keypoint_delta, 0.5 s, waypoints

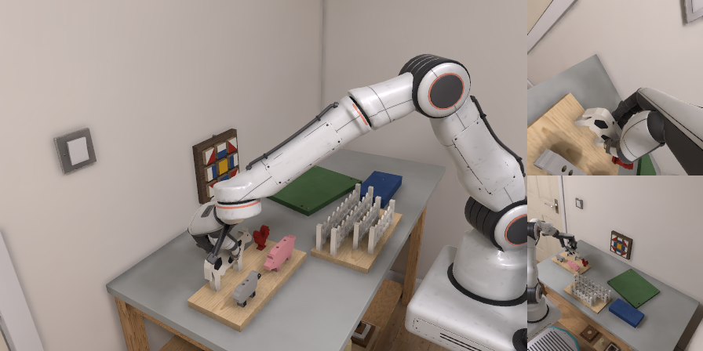R -118 590 838, 26 88 40, -83 0 55, 26, tips 21 43 177, 33 89 178, 9 91 178, -14 57 94, -30 56 85. Base. Camera 1453, -2 41 91, 100 4 0

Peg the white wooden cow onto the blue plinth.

R499511500480499512523500484t501513496i500492498m500494498r500500495l501500495 B500499500
